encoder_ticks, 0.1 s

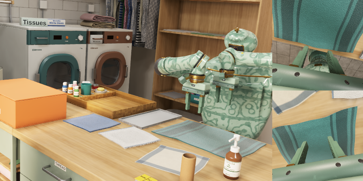R joints 114 23 -82 76 -130 131 -152, 577 -124 151, -1 1 -100, -35 -94 -1, 54. L joints 131 9 -92 101 152 -106 105, 398 -25 162, 0 1 -100, -34 -94 -1, 50. Torso joints 227. Base. Camera 2019 167 545, -91 -36 -22, -38 92 8
3347,2308,1114,2914,573,3537,316,54,3542,2150,1001,3200,3773,838,3245,50,227,0,0,2048

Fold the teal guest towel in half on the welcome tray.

3346,2308,1114,2913,573,3536,315,54,3543,2130,1001,3184,3774,841,3247,50,227,2,7,2051
